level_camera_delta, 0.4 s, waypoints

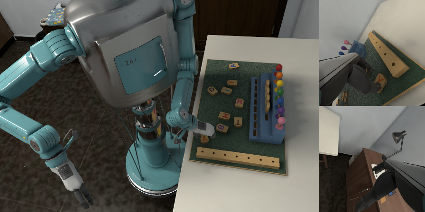R -364 850 355, 0 100 0, 53 0 -85, 96, tips 15 -12 123, 21 106 124, 4 106 125. L 78 1037 648, 4 97 26, -99 1 13, 24, tips 16 -20 124, 15 -74 126, 6 -43 74. Camera 1086, -9 77 63, 99 12 0

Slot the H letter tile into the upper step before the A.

R500500500 L498501499499501501501t500500500i500500500m500500499
